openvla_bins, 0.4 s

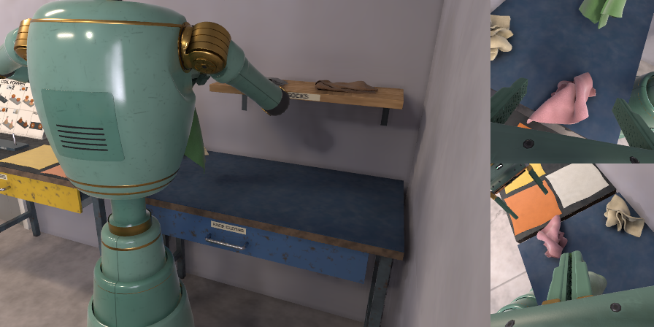R -223 -273 1385, -54 53 65, 62 -28 74, 3. L -488 -159 1493, 69 70 21, -9 36 -93, 110. Base. Camera 1390, 2 -93 -36

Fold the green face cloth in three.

128 128 128 128 128 128 1 128 128 128 128 128 128 255 128 128 128
